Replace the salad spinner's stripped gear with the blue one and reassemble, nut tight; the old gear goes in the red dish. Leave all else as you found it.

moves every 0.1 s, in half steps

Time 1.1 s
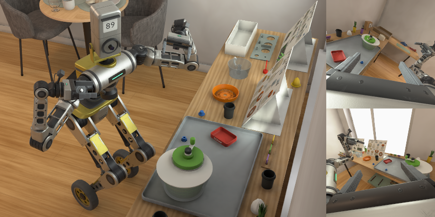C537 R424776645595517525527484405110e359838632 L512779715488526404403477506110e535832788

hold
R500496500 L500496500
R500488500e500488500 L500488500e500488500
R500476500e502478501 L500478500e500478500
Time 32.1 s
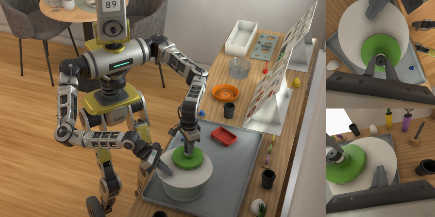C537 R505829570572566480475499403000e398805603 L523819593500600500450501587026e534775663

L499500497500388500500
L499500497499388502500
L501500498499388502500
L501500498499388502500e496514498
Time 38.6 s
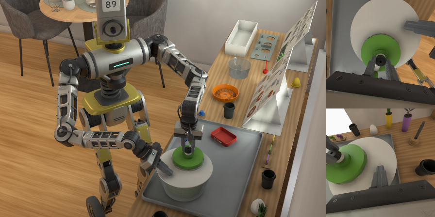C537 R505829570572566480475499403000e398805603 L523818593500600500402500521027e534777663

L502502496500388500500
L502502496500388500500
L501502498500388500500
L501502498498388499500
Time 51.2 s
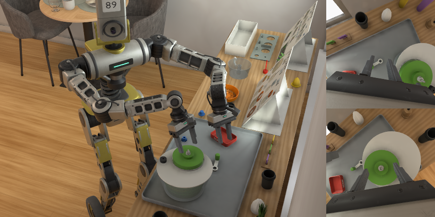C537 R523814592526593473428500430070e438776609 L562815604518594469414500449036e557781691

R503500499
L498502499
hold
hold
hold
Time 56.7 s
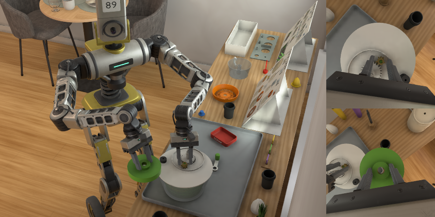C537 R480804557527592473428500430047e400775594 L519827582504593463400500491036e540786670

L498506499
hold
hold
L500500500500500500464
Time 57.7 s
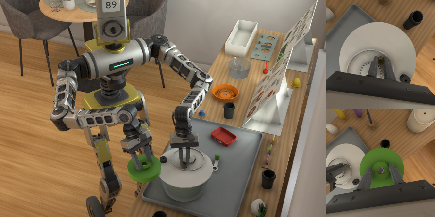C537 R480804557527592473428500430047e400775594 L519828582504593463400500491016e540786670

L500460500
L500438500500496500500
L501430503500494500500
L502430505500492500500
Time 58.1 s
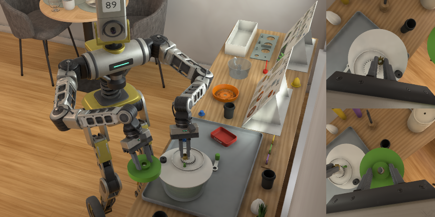C537 R480804557527592473428500430047e400775594 L519814582505593463401500488016e540781669

L508438512500490500500
L520460530500490500500
L533486551500490500500
L547514569502488501500
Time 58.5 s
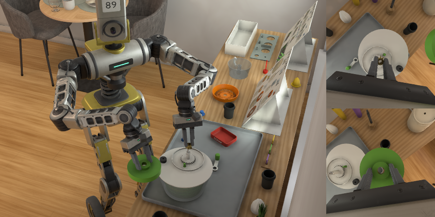C537 R480804557527592473428500430047e400775594 L525807590508593463402500481016e545777673

L555534586502486501500
L560550595500486500500
L561556597500486500500
L561558599502486501500
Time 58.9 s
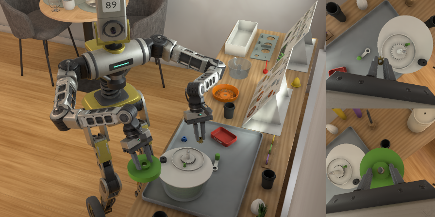C537 R480804557527592473428500430047e400775594 L538818610512593464405500470016e557784692

L562558600502486501500
L562558600500488500500
L562556600500488500500
L563556598502486501500
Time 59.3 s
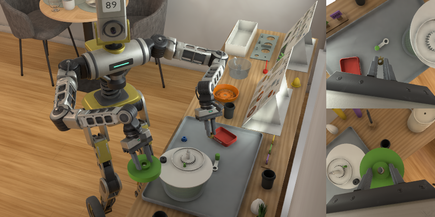C537 R480804557527592473428500430047e400775594 L552830632515593465408500461016e563787717

L561556597502486501500
L558554594500488500500
L554550588500488500500
L544540571500490500500
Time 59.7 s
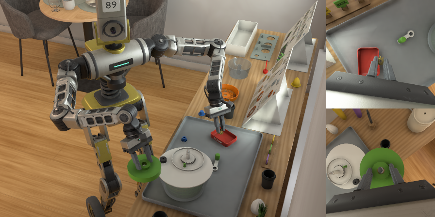C537 R480804557527592473428500430047e400775594 L564841649518593467412500453016e563783739

L534530553500492500500
L524522536
L516514524501496498500
L508506512
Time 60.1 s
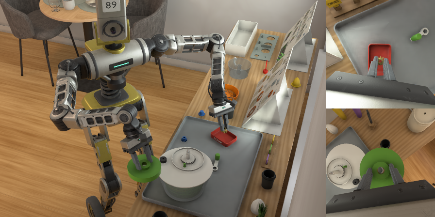C537 R480804557527592473428500430047e400775594 L570846658520593468414501449016e561779746

hold
hold
L501514503
L504528506
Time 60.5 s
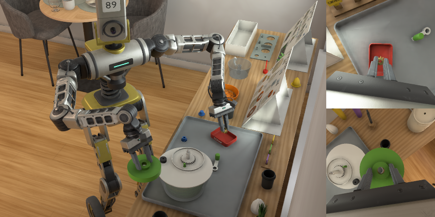C537 R480804557527592473428500430047e400775594 L570848659520593468414501449016e561780746

L504534506
L505534504
L503528503
L501522503
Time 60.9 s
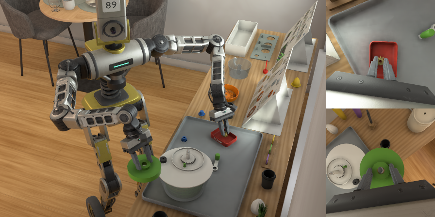C537 R480804557527592473428500430047e400775594 L571854660520593468414501449016e561781746

L500514500
L500510500
L499506502
L499502502499500502514
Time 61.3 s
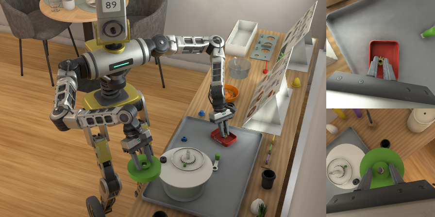C537 R480804557527592473428500430047e400775594 L571856660520593468414501449016e561782746

L500500500
L502500501500500500500
hold
L500500500
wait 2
L500484500
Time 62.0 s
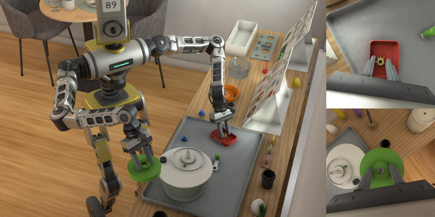C537 R480804557527592473428500430047e400775594 L571856660519593468414500449030e561782746

L500468500500500500506
L498462499
L490468498502502501500
L471480497502504501500
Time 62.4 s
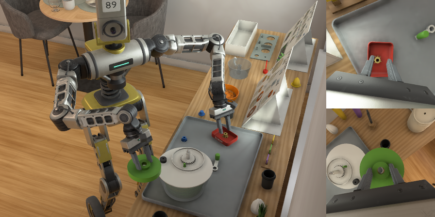C537 R480804557527592473428500430047e400775594 L571850660519593468414500449036e561780747

L450490494504504502500
L423496492503504503500
L402498490503506503500
L387498490506506502500
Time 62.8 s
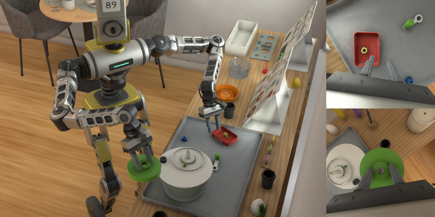C537 R480804557527592473428500430047e400775594 L555848658516594469412500453036e561782744

L382498487506506502500e506534448
Re504510502 L390498489505506504500
L405496489505506504500
L423498492
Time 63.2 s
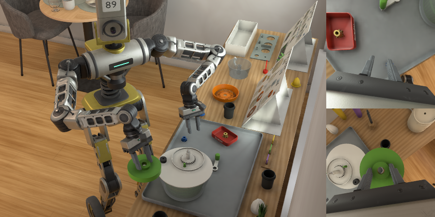C537 R480804557527592473428500430047e400776595 L531847656513595472410500457036e562790733

L444498494502504501500
L464500498502504501500
L477500497
L490500498
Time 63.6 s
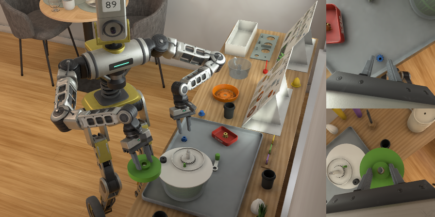C537 R480804557527592473428500430047e400776595 L522847656512596473409500459036e561795726

hold
L500500500
hold
hold
L502510501502480501500
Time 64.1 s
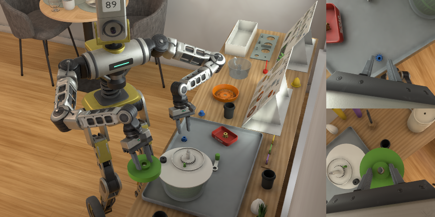C537 R480804557527592473428500430047e400776595 L522847656513596474410500457036e561795726

L502520501502458501500
L503528499500444500500
L504532502500440500500
L504530502500454500500
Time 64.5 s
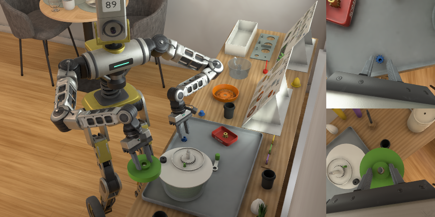C537 R480804557527592473428500430047e400776595 L522854656521596481434500425036e558801721

L502524501500472500500
L499520502
L500518500
L500510500
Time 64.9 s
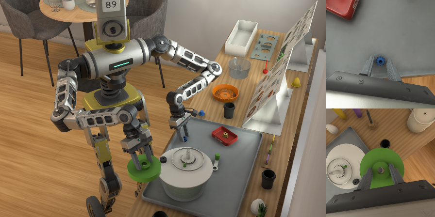C537 R480804557527592473428500430047e400776595 L523858656523596483440500420036e556805721

L500502500500500500464
hold
hold
hold
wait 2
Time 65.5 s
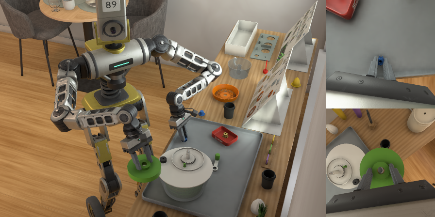C537 R480804557527592473428500430047e400776595 L522858656523596483440500420016e556805721

L500484500
L500466500500504500500
L500454496500508500500
L499450487500512500500
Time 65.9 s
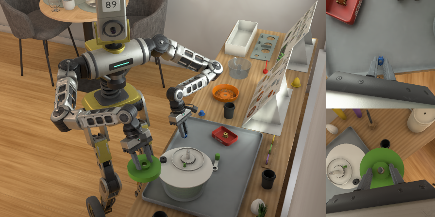C537 R480804557527592473428500430047e400776595 L522850655522596482437500422016e557803720

L498448462500516500500
L498448436500520500500
L499446415500524500500e498482428
L498444402500528500500e493476417
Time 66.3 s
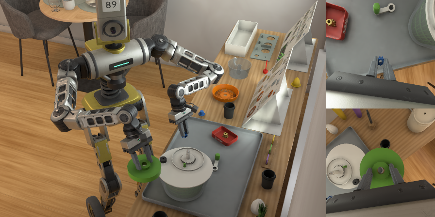C537 R480804557527592473428500430047e400776595 L522840643519596479427500432016e557799709

L496442396500528500500
L496442396498528499500
L496440396498528499500
L498440395497528501500
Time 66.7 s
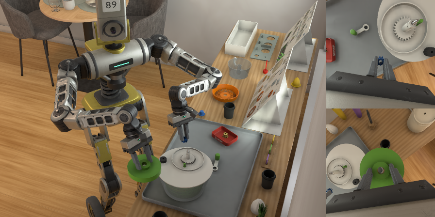C537 R480804557527592473428500430047e400776595 L520827621515596476414500449016e553793690

L498440395497528501500
L497442399498526499500
L495448407498524499500
L498456417498522499500
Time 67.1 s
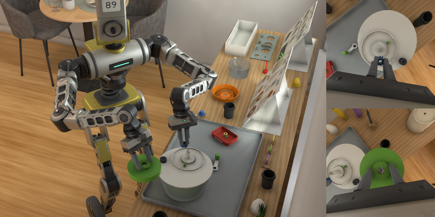C537 R480804557527592473428500430047e400776595 L519814597508596473405500469016e545784675

L499472435498520499500
L499490452498518499500
L500510470498514499500
L500524485500512500500
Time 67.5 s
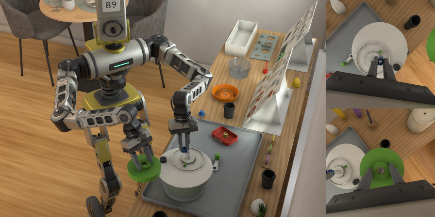C537 R480804557527592473428500430047e400776595 L519813587505596472402500481016e540780668

L500524494500508500500
L501516498500504500500
L500508500
hold
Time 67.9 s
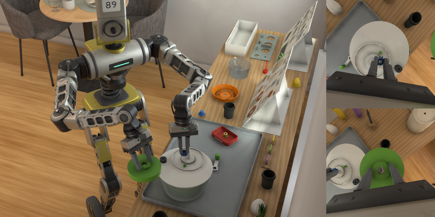C537 R480804557527592473428500430047e400776595 L519816587504596472401500484016e539782668

hold
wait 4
L504510486500494500500
L504518474500488500500
L502524475500488500500
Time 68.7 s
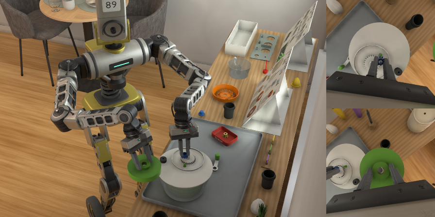C537 R480804557527592473428500430047e400776595 L519818584505596472402500479016e537782666

L502524486
L502524494498498499500
L501520498
L500516500
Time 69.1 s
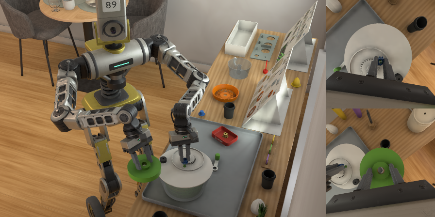C537 R480804557527592473428500430047e400776595 L519823582507596471403500477016e536784666

L500512500500498500500
L500508500500494500500
L500506500500488500500
L500506500500480500500
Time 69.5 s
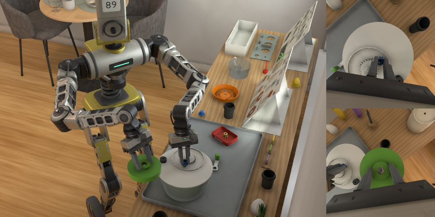C537 R480804557527592473428500430047e400776595 L519825582507596472404500473016e535785666

L502506501500476500500
L500510500502484501500
L500512500502492501500
L500516500
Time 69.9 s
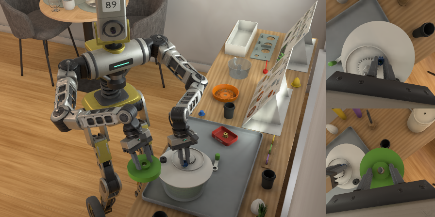C537 R480804557527592473428500430047e400776595 L519826582511596474408500460016e534785665

L500514500
hold
L500502500
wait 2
L500502500500500500514
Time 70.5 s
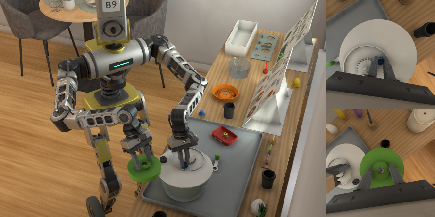C537 R480804557527592473428500430047e400776595 L519828582511596474408500460016e534786665

hold
L500500500
hold
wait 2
L500484500
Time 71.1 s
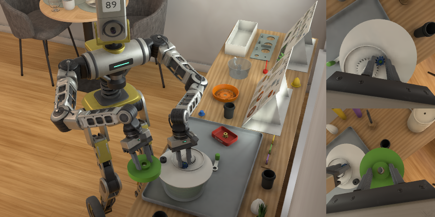C537 R480804557527592473428500430047e400776595 L519828582511596474408500460030e534786665

R501500503 L500464500500502500500
R512500512 L500446500498508499500
R528500522 L502438501498512499516
R545500538 L510446506498516499500
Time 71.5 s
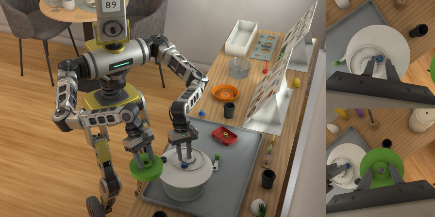C537 R483804560527592473428500430047e403776595 L520818582510596472406500465041e535781665

R559502551 L522458516497518501500
R574504561 L542478530497520501500
R585502570 L561494545498524499500
R590502575 L577512558498526499500
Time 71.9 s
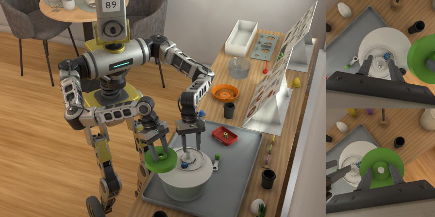C537 R498805572527592473428500430047e416775597 L528812588506595469402499480046e544780672

R588502574 L588524565497528501500
R584504570 L588540565497530501500
R575504564 L579554559498532499500
R561502551 L562574548498534499500
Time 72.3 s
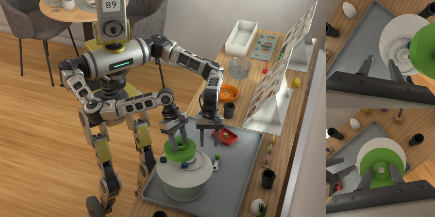C537 R517805587526592473428500430047e432773605 L547820602499594467400499502046e555785689

R547504539 L546588535496534498500
R528514522 L528596520496530498500
R512524512 L512590512498526499500
R503530503 L503572503500520500500
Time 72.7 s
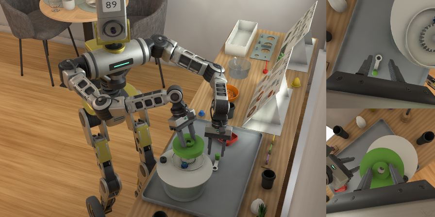C537 R524808593527592473428500430047e439774609 L554840607491594466403500525046e557793697

R500532500 L500552500498512499500
R498526499 L498532499498508499500
R498516499 L499520502
R500506500
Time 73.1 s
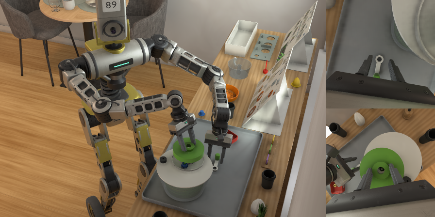C537 R524814593527592473428500430047e438777609 L554848607489594466405500532046e555796697

L500502500
hold
R500500500
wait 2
R500510500
R498520499
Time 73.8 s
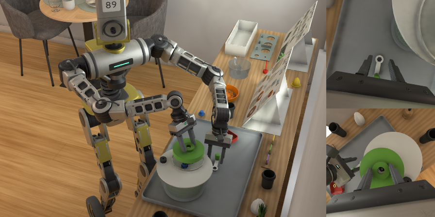C537 R524815593527592473428500430047e438777609 L554848607489594466405500531046e555796697

R497524497
R499520497
R500518500
R500518500
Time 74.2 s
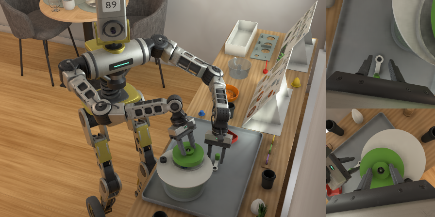C537 R524819592527592473428500430047e437780609 L554848607489594466405500531046e555796697

R500520500
R500518500
R500514500
R500512500
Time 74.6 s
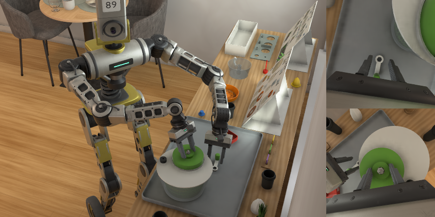C537 R524823592527592473428500430047e437781609 L554848607489594466405500531046e555796697

hold
hold
hold
R500502500500500500519
hold
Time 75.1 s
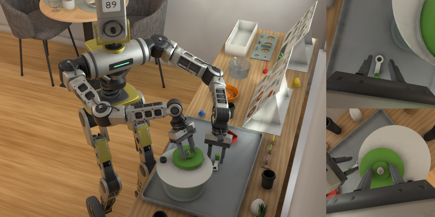C537 R524824592527592473428500430059e437782609 L554848607489594466405500531046e555796697

hold
hold
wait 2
R500480500
R498462499500502500500
